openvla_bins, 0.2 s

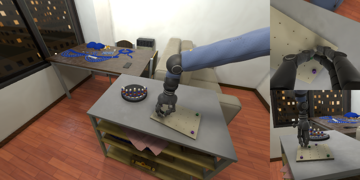R 190 155 743, 0 79 62, -100 -6 7, 0, tips 0 -12 176, 15 14 179, -15 5 176. Base. Camera 624, 0 -79 -62

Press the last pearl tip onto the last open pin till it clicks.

126 104 116 128 128 128 0 128 128 128 128 128 128 128 128 128 128 128 128
